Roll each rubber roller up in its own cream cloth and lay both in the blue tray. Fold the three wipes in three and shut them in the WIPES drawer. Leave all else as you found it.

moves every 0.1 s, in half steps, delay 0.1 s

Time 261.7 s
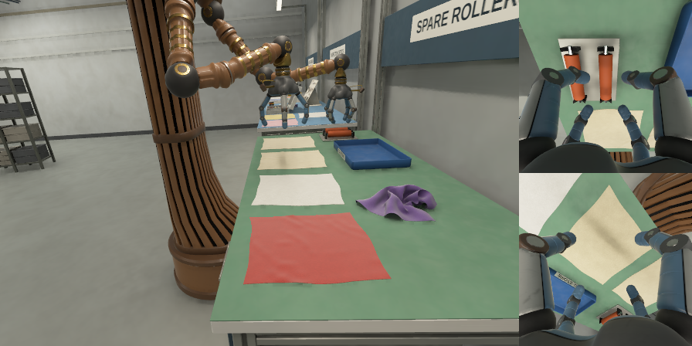C520 R521546534500600500505500600142t500419679i581500679m500581679r419500679e436499478 L600563616500600500566500425081t500551678i549500678m500451678r451500678e503502652

L498508502t500503502i505500502m500495502r495500502
L498508502t500502501
L498510502
L496510502i503500501m500497501r497500501
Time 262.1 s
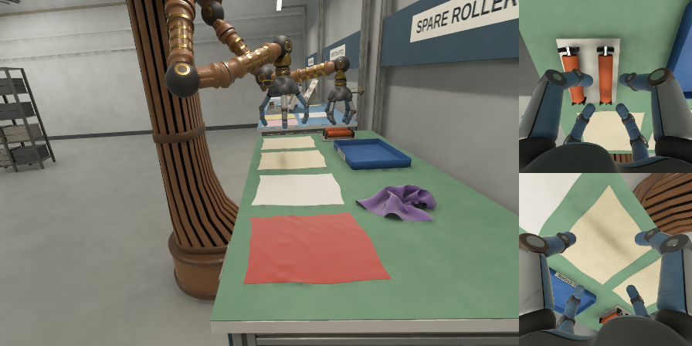C520 R521546534500600500505500600142t500419679i581500679m500581679r419500679e436499478 L600565616500600500566500425074t500548678i546500678m500454678r454500678e502503652

L496508502
L498508502
L498510500
L498510500
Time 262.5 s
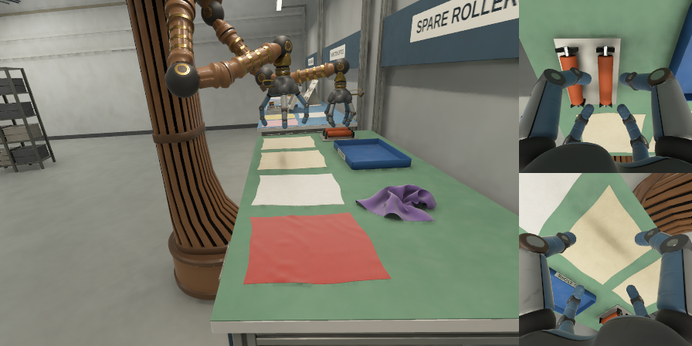C520 R521546534500600500505500600142t500419679i581500679m500581679r419500679e436499478 L600568616500600500566501425077t500548679i548500679m500452679r452500679e502503652

L498508502
L498508502
L498510502
L498510502
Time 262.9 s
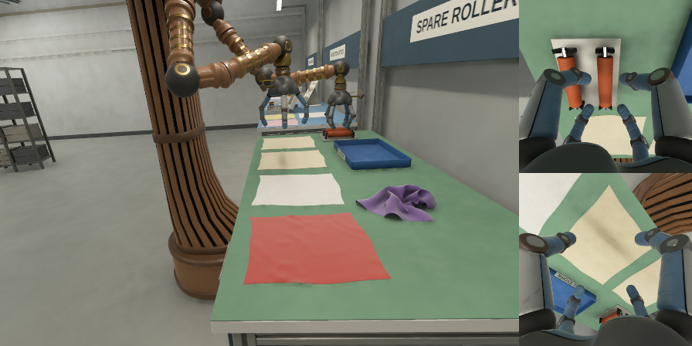C520 R521546534500600500505500600142t500419679i581500679m500581679r419500679e436499478 L600570616500600500566500425077t500548679i548500679m500452679r452500679e502503652

L498510502
L498508502498498498500
L498508500
L498510500500500500500
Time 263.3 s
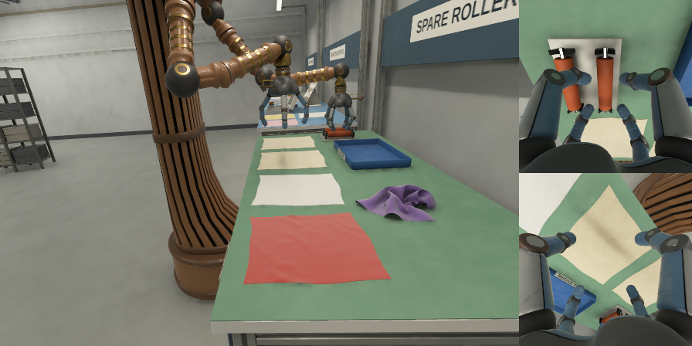C520 R521546534500600500505500600142t500419679i581500679m500581679r419500679e436499478 L600573616500600500567500425077t500548679i548500679m500452679r452500679e502503652

L498510502
L498510502
L498508502
L498508502
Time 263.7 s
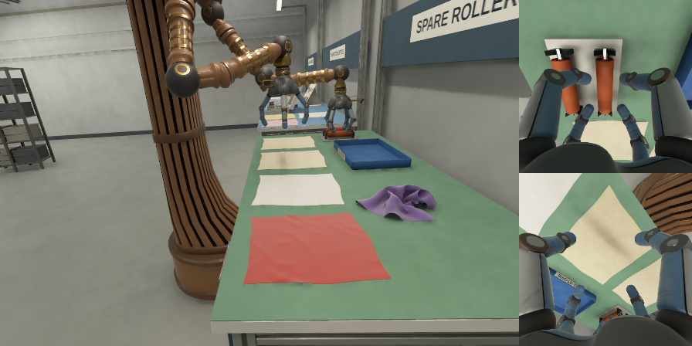C520 R521546534500600500505500600142t500419679i581500679m500581679r419500679e436499478 L600575615500600500567500425077t500548679i548500679m500452679r452500679e502503651

L498508502
L498510500
L498510500
L498510502
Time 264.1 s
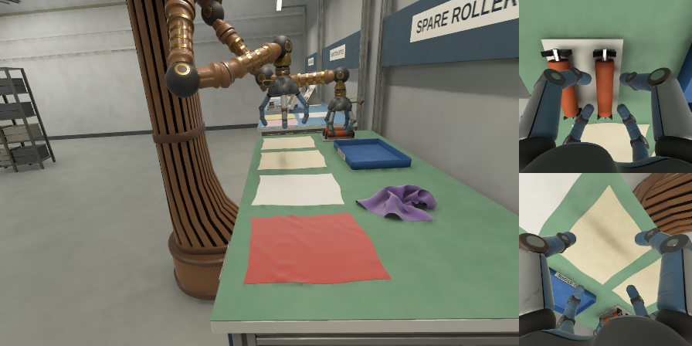C520 R521546534500600500505500600142t500419679i581500679m500581679r419500679e436499478 L600578615500600500567500425077t500548679i548500679m500452679r452500679e502503651

L498508502
L496508502
L498508502
L498508502
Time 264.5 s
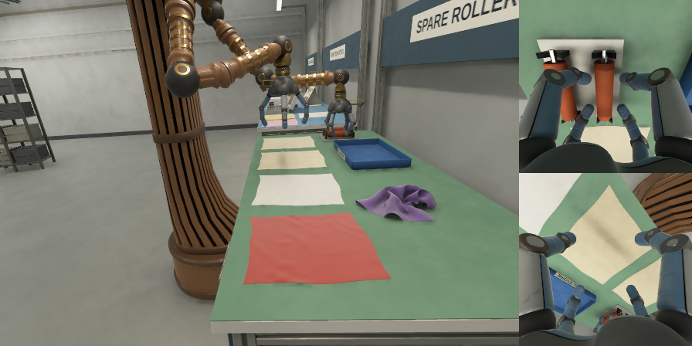C520 R521546534500600500505500600142t500419679i581500679m500581679r419500679e436499478 L600580615500600500567500425077t500548679i548500679m500452679r452500679e502503651

hold
hold
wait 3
L498498500
L498496500
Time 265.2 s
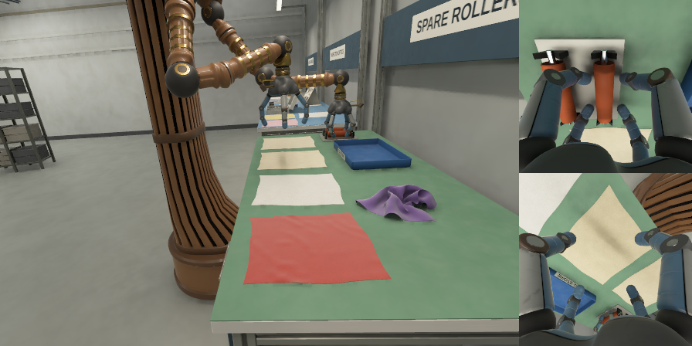C520 R521546534500600500505500600142t500419679i581500679m500581679r419500679e436499478 L600581615500600500567500425077t500548679i548500679m500452679r452500679e502503651

hold
hold
hold
L498500502t500496500i496500500m500504500r504500500
Lt500490500i491500500m500509500r509500500
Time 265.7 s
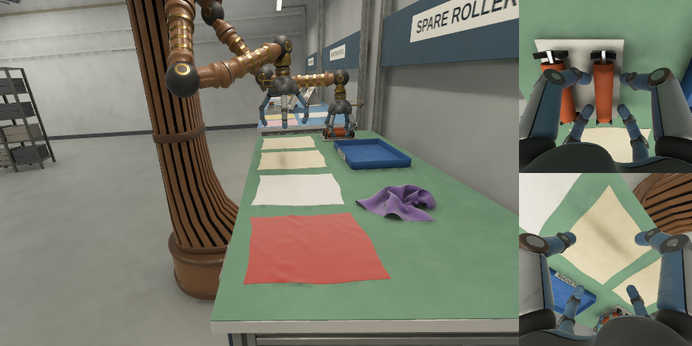C520 R521546534500600500505500600142t500419679i581500679m500581679r419500679e436499478 L601581615500600500567500425077t500548679i548500679m500452679r452500679e502503651

Lt500489500i489500500m500511500r511500500
Lt500488500i488500500m500512500r512500500
Lt500490500i488500500m500508500r512500500
Lt500499499i496500498m500504498r503500498
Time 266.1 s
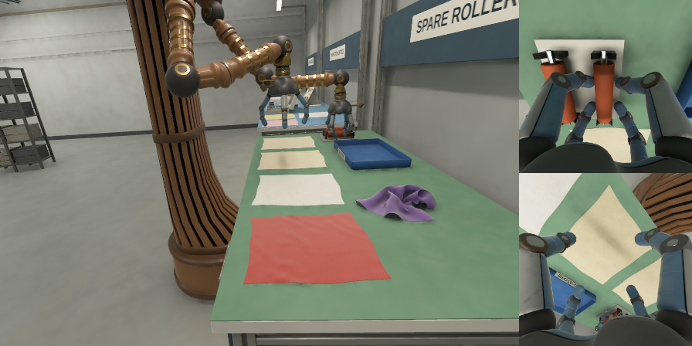C520 R521546534500600500505500600142t500419679i581500679m500581679r419500679e436499478 L601581615500600500567500425055t500535679i539500679m500461680r463500679e502502651

Lt500497496i490500494m500511494r507500495
Lt500491493i483501490m500519490r514500491
Lt500489494i482501491r515499492
Lt500490496i485502493m499515494r513498494
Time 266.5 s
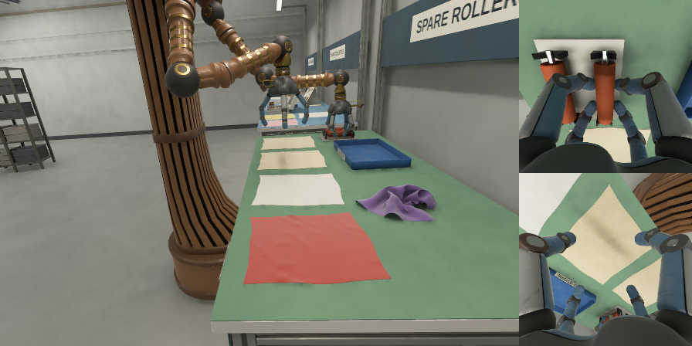C520 R521546534500600500505500600142t500419679i581500679m500581679r419500679e436499478 L601582615500600500567500425048t500533676i535499677m501466676r467501676e502502651

Lm498513495
hold
Li485503494
L498496504m497513494
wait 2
Li485504494r513497495
hold
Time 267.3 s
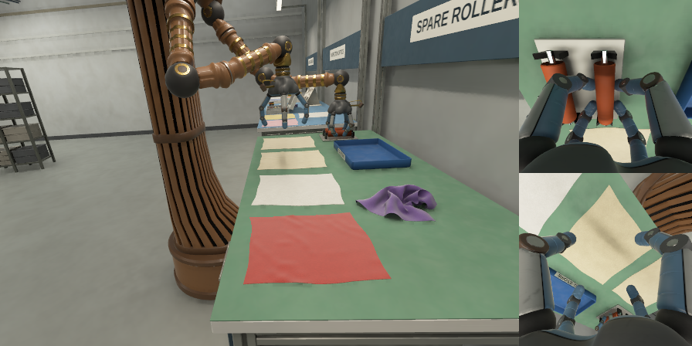C520 R521546534500600500505500600142t500419679i581500679m500581679r419500679e436499478 L601581615500600500567500425047t500533676i534499677m501466676r468502676e502503651

L498488502
L498474502i485505494m497513495
L498462502
L496454502
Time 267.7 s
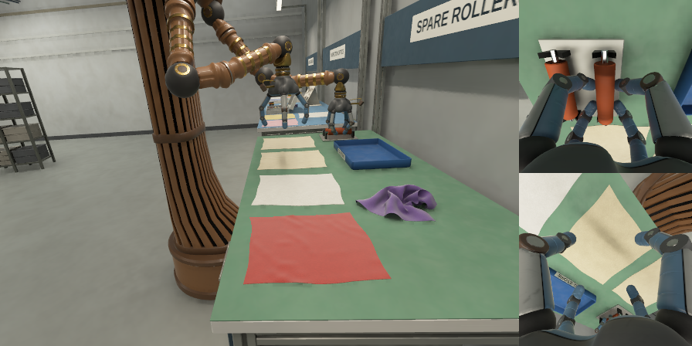C520 R521546534500600500505500600142t500419679i581500679m500581679r419500679e436499478 L601578615500600500567500425047t500533677i534499677m501466676r468501676e502503651

L496452500
L492456500500502500500i485506493m496513494
L474462501500508500500
L442466503500516500500
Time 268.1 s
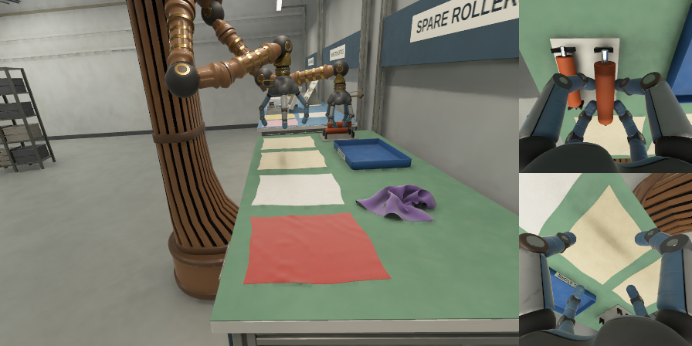C520 R521546534500600500505500600142t500419679i581500679m500581679r419500679e436499478 L599568615501600500566499425047t500533677i534500677m501466677r468502676e501503651

L424474502500520500500
L426486502500524500500
L434496502502528502500t500490495i485507493m495512495r513496494
L442500501502530502500
